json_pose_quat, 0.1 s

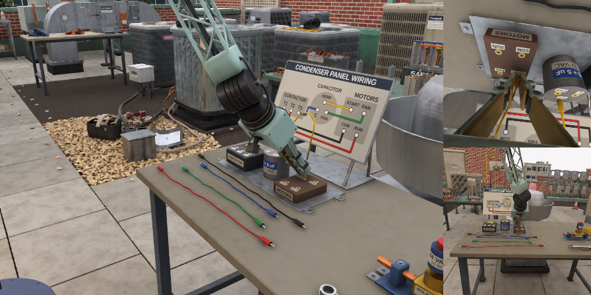R 872 -620 70, 66 0 -75, 1 100 0, 10. Base. Camera 106 -1343 535, 52 77 -36, 83 -56 -1
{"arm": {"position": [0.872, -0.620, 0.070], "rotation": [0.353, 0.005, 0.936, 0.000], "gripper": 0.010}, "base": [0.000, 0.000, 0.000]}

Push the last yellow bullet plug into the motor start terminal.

{"arm": {"position": [0.873, -0.620, 0.077], "rotation": [0.358, 0.006, 0.934, -0.004], "gripper": 0.000}}
